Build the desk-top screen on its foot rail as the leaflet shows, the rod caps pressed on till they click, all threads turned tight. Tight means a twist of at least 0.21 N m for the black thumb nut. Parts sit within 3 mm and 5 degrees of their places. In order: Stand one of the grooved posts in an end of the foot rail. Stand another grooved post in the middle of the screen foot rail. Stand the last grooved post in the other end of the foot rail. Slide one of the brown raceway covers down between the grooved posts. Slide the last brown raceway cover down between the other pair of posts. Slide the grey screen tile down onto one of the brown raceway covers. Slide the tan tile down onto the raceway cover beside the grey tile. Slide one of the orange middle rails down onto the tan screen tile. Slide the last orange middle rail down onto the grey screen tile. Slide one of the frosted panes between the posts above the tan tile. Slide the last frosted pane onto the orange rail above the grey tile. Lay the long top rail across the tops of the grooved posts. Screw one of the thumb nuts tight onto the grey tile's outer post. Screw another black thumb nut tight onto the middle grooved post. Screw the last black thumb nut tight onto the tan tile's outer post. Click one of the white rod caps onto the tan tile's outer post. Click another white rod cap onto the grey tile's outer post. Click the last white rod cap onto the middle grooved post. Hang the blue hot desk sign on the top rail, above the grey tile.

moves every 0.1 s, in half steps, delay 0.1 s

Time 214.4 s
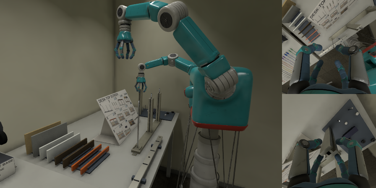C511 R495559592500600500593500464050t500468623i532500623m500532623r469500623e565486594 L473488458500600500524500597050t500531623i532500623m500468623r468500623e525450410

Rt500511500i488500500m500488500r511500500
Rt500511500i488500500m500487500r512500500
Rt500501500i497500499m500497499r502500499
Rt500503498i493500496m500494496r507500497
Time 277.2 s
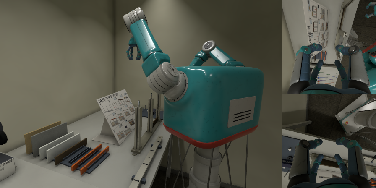C511 R573580524500600500424500435049t500469623i532500623m500531623r469500623e616468526 L484487504500600500585500552050t500532623i532500623m500468623r468500623e487450433

L500500496t500496500i496500500m500504500r504500500
L489512484500492500500
L473526470500484500500t500495500i496500500m500504500r504500500e459498467
L459540455500478500500t500498499i497500499m500503499r503500499e443500450
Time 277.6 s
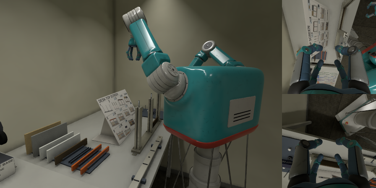C511 R573580524500600500424500435049t500469623i532500623m500531623r469500623e616468526 L482489503500600500584500554045t500529623i529500623m500471623r471500623e486450432

L449552444500472500500t500489496i484500494m500516494r516500494e435506441
L443556439500468500500t500497499i495500499m500505499r505500499e430514438
L442558438500468500500t500489496i485500494m500515494r515500494e433520437
L442560438500468500500t500505502i506500503m500494503r494500503e437526437
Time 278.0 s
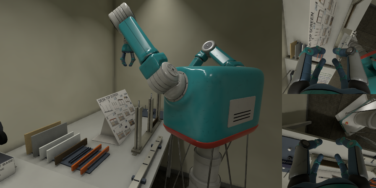C511 R573580523500600500424500435049t500469623i532500623m500531623r469500623e616468526 L472500492500600500571500570027t500521621i519500620m500481620r481500620e472451419

L442560438500468500500i507500503m500493503r493500503e442530440
L442560438500468500500t500507503e445536440
L442560438500466500500e450538440
L442560438500466500500e453542442
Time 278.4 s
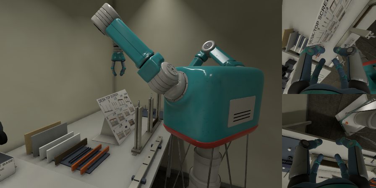C511 R573580524500600500424500435049t500469623i532500623m500531623r469500623e616468526 L458514478500600500552500585035t500525622i524500622m500476622r476500622e459458406

L442560438499468502500e457546442
L443560439499468502500
L443560439500468500500e469546442
L442560438500468500500e474546443
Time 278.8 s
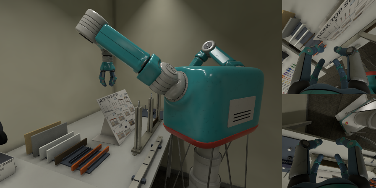C511 R573580523500600500424500435049t500469623i532500623m500531623r469500623e616468526 L445529465500600500529500596038t500526623i525500623m500475623r475500623e450467393

L442562438500468500500e479546446
L445564440500468500500e483546450
L446566442499470502500
L448572446499472502500
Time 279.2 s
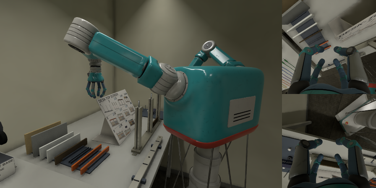C511 R573580523500600500424500435049t500469623i532500623m500531623r469500623e616468526 L432543451500600500504500600038t500526623i525500623m500475623r475500623e445477381

L455578450500474500500e490538471
L459584455500478500500
L463588460502480501500
L466590464502480501500
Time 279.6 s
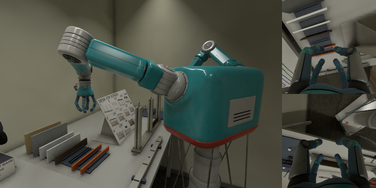C511 R573580523500600500424500435049t500469623i532500623m500531623r469500623e616468526 L422561440500600500484500599038t500526623i525500623m500475623r475500623e442485375

L464588463500480500500
L468582465500482500500
L473574468500484500500
L479558473499486502500
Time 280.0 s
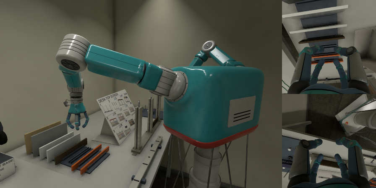C511 R573580523500600500424500435049t500469623i532500623m500531623r469500623e616468526 L414581433501600500470500595038t500526623i525500623m500474623r475500623e440491376

L483542481501490503500e494522503
L488530486502492501500e495522497
L491522488
L495510492500498500500
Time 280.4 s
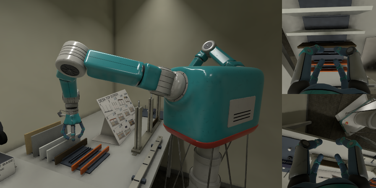C511 R573580523500600500424500435049t500469623i532500623m500531623r469500623e616468526 L410592428500600500462500592038t500526623i525500623m500474623r475500623e439496377

hold
hold
hold
hold
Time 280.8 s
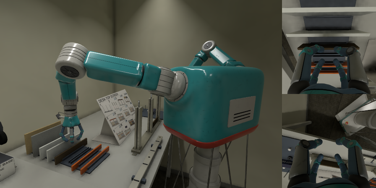C511 R573580523500600500424500435049t500469623i532500623m500531623r469500623e616468526 L409593427500600500461500592038t500526623i525500623m500475623r475500623e438497377

hold
hold
L501516498
L502534497500498500500
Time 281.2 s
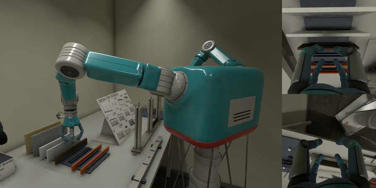C511 R573580523500600500424500435049t500469623i532500623m500531623r469500623e616468526 L409593427500600500461500592038t500526623i525500623m500475623r475500623e438497377

L502540497
L502536497
L502528497
L501520498
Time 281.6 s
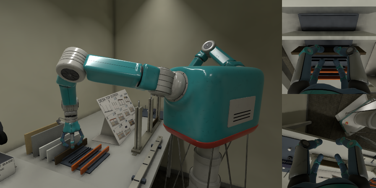C511 R573580523500600500424500435049t500469623i532500623m500531623r469500623e616468526 L409602427500600500460500592038t500526623i525500623m500475623r475500623e437500381

L500514500
L501510498
L501504498
hold
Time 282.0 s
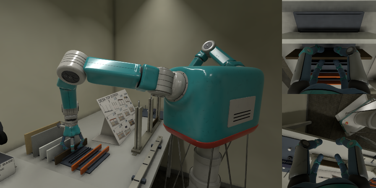C511 R573580523500600500424500435049t500469623i532500623m500531623r469500623e616468526 L409606427500600500460500592038t500526623i525500623m500474623r475500623e437502382

hold
Lt500496500i496500500m500504500r504500500
Lt500489500i489500500m500511500r511500500
Lt500488500i488500500m500512500r511500500
Lt500498499i496500499m500504499r504500499
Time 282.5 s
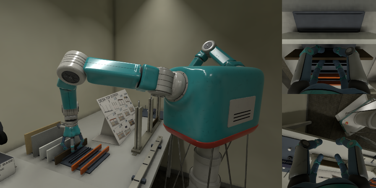C511 R573580523500600500424500435049t500469623i532500623m500531623r469500623e616468526 L409606427500600500460500592031t500522623i522500623m500478623r478500623e437502383

Lt500492496i487500494m500513494r513500494
Lt500499499i498500499m500502499r502500499
Lt500492498i489500496m500511496r510500496
Lt500487494i482500490m500518490r517500490
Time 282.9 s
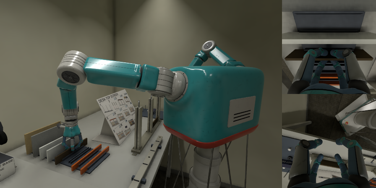C511 R573580523500600500424500435049t500469623i532500623m500531623r469500623e616468526 L409606427500600500460500592013t500514621i513500621m500487621r487500621e437502383

Lt500483490i476500484m500523484r523500485
Lt500485491m500522485
Lr521500487
hold
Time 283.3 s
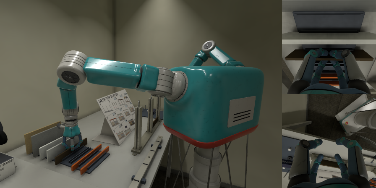C511 R573580523500600500424500435049t500469623i532500623m500531623r469500623e616468526 L409606427500600500460500592009t500511621i512500621m500489621r489500621e437502383

hold
L503484499
L503468499
L506454501
L510442503
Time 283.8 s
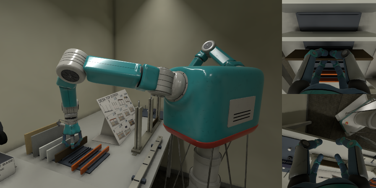C511 R573580523500600500424500435049t500469623i532500623m500531623r469500623e616468526 L409602427500600500460500592009t500511621i512500621m500489621r489500621e437501381

L515422506
L523406509
L526398511
L526396511
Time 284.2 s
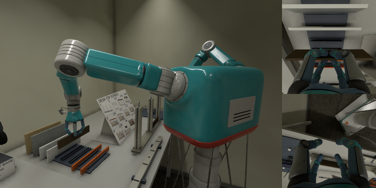C511 R573580523500600500424500435049t500469623i532500623m500531623r469500623e616468526 L413584429500600500460500592009t500511621i512500621m500489621r489500621e440495374

L525394513500498500500
L526394511
L526394511
L528396512
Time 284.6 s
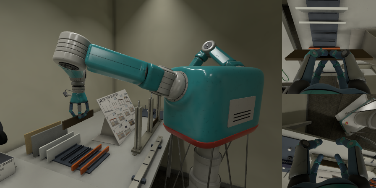C511 R573580523500600500424500435049t500469623i532500623m500531623r469500623e616468526 L419562431500600500459500591009t500511621i512500621m500489621r489500621e443490366

L538402518
L551412523
L571438530e503478515
L587464537
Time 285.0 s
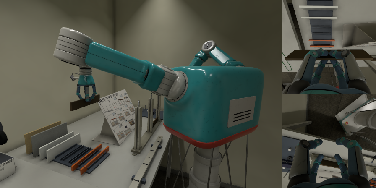C511 R573580523500600500424500435049t500469623i532500623m500531623r469500623e616468526 L429542436500600500459499591009t500511621i512500621m500489621r489500621e445487365

L597480541
L598488542500498500500
L597490544
L597490544e500470558
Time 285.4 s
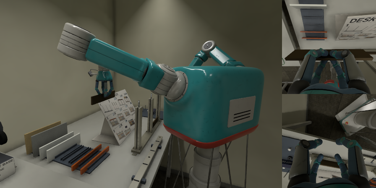C511 R573580523500600500424500435049t500469623i532500623m500531623r469500623e616468526 L450538445499600500459500591009t500511621i512500621m500489621r489500621e444482372

L598490542i477499484m501521486r520499486e504468565
L598490542e507466571
L598490542498498499500e512466579
L598490542e518466583
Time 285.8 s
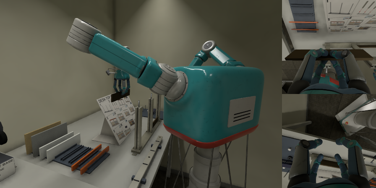C511 R573580523500600500424500435049t500469623i532500623m500531623r469500623e616468526 L474536456499600499458500591009t500511621i512500621m500489621r489500621e446473391

L597490541e526468582
L593490539e529470580
L578492532e529476568
L559494526i477499484m501521486r520499487
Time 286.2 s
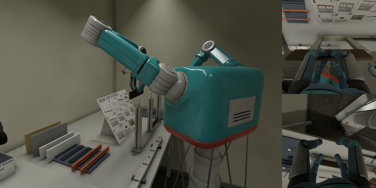C511 R573580523500600500424500435049t500469623i532500623m500531623r469500623e616468526 L492535464499600499458501591009t500511621i512500621m500489621r489500621e450468405

L543494518i477499484m501521486r520499487
L532494512i477499484m501521486r520499487
L524496510i477499484m501521486r520499487
L518498506501498498500i477499484m501521486r520499487
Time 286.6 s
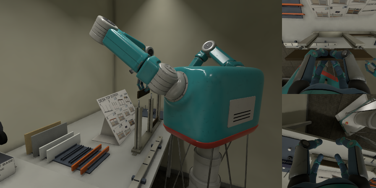C511 R573580523500600500424500435049t500469623i532500623m500531623r469500623e616468526 L501534468499600499458501591009t500511621i512500621m500489621r489500621e455465414

Li477499484m502521486r520499487
L503498499i477499484m502521486r520499487
Li477499484m502521486r520499487
Li477499484m502521486r520499487
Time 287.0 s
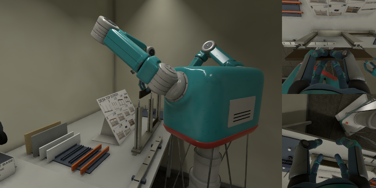C511 R573580523500600500424500435049t500469623i532500623m500531623r469500623e616468526 L503535469500600499457501590009t500511621i512500621m500489621r489500621e456465416

Li477499484m502521486r520499487
Li477499484m502521486r520499487
Li477499484m502521486r520499487
Li477499484m502521486r520499487
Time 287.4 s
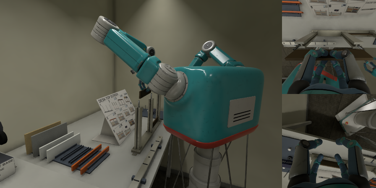C511 R573580523500600500424500435049t500469623i532500623m500531623r469500623e616468526 L503535469500600499457501590009t500511621i512500621m500489621r489500621e456465416

Li477499484m502521486r520499487
Li477499484m502521486r520498487
Li477499484m502521486r520498487
L501500498i477498484m502521486r520498487
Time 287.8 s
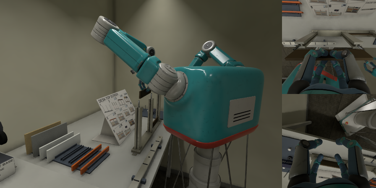C511 R573580523500600500424500435049t500469623i532500623m500531623r469500623e616468526 L503535469500600499457501590009t500511621i512500621m500489621r489500621e456465416

L501508498i477498484m502521486r520498487
L502520497500502500500i477498484m502521486r520498487
L502526497i477498484m502521486r520498487
L502526497i477498484m502521486r520498487
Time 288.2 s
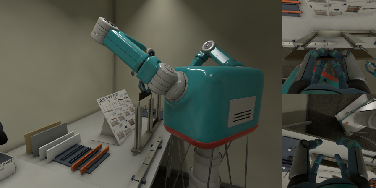C511 R573580523500600500424500435049t500469623i532500623m500531623r469500623e616468526 L503538469500600499458501591009t500511621i512500621m500489621r489500621e456466417

L502520497501500498500i477498484m502521486r520498487
L502514497i477498484m502521487r520498487
L502510497i477498484m502521487r520498487
L501508498i477498483m502521486r520498487
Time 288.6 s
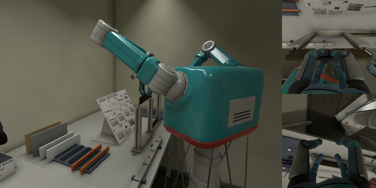C511 R573580523500600500424500435049t500469623i532500623m500531623r469500623e616468526 L503543468501600500458501591009t500511621i512500621m500489621r489500621e455468418

Li476498484m502521486r520498487
Li476498484m502521486r520498487
Li476498484m502521486r520498487
Li476498483m503521486r520498487
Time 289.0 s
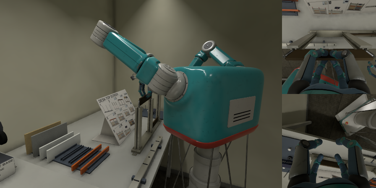C511 R573580523500600500424500435049t500469623i532500623m500531623r469500623e616468526 L503544468501600500458501591009t500511621i512500621m500489621r489500621e455468419

Lt501485491i476498483m503521486r520498487
Lt501485491i476498483m503521486r520498487
Li476498483m503521486r520498487
Lt501486491i476498483m503521486r520498487
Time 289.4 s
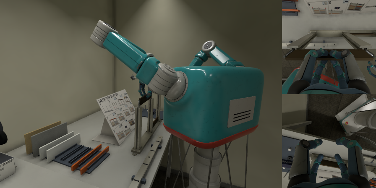C511 R573580523500600500424500435049t500469623i532500623m500531623r469500623e616468526 L503544468501600500458501591009t500511621i512500621m500489621r489500621e455468419

Lt501486491i476498483m503521486r520498487
Lt501486491i476498483m503521486r520498487
Lt501486491i476498483m503521486r520498487
Lt501486491i476498483m503521486r519498487
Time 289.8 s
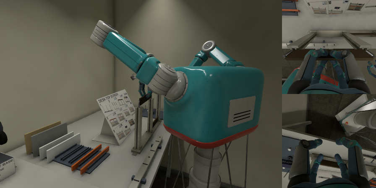C511 R573580523500600500424500435049t500469623i532500623m500531623r469500623e616468526 L503544468501600500458501591009t500511621i512500621m500489621r489500621e455468419

L503500499500502500500t501486491i476498483m503521486r519498487
L503502499t501486491i476498483m503521486r519498487
L501506498t501486491i476498483m503521486r519498488
L501508498t501486491i476498483m503521486r519498488
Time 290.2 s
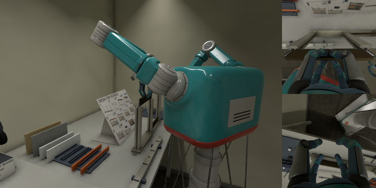C511 R573580523500600500424500435049t500469623i532500623m500531623r469500623e616468526 L503544468501600500459501591009t500511621i512500621m500489621r489500621e455469419

L501508498t501486491i476498483m503521486r519498488
L501506498t501486491i476498483m503521486r519498488
L501506498t501486491i476498483m503521486r519498488
L501506498t501486491i476498483m503521486r519498488
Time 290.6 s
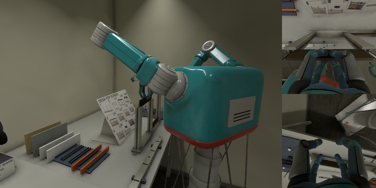C511 R573580523500600500424500435049t500469623i532500623m500531623r469500623e616468526 L503547468501600500459501591009t500511621i512500621m500489621r489500621e455469420

L501504498t501486491i476498483m503521486r519498488
Lt501486491i476498483m503521486r519498488
Lt501486491i476498483m503521486r519498488
Lt501486491i476498482m503521486r519498488
